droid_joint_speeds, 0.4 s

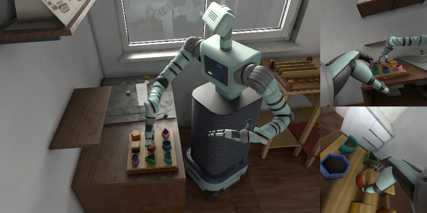R joints 60 16 -42 76 59 -76 33, 580 35 75, 0 0 -100, 75 66 0, 49, tips 14 8 105, 20 70 105, 7 70 105. L joints -25 19 24 136 117 -67 -8, 309 249 163, 27 -74 -62, -84 14 -53, 81, tips 13 10 103, 18 -89 104, 3 -90 105. Torso joints 202. Base. Camera 929 795 1005, -38 -68 -63, -85 53 -6

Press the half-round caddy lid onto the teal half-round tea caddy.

[-0.09, 0.25, 0.12, 0.49, 0.12, -0.40, 0.40, 0.26, -0.003, 0.002, 0.000, 0.000, 0.004, 0.000, -0.002, 0.003, 0.000, 0.00, 0.00, 0.00, 0.00, 0.00, 0.00, 0.00, 0.00, 0.000, 0.000, 0.000, 0.000, 0.000, 0.000, 0.000, 0.000, 0.000, 0.000, 0.000, 0.000, 0.000]
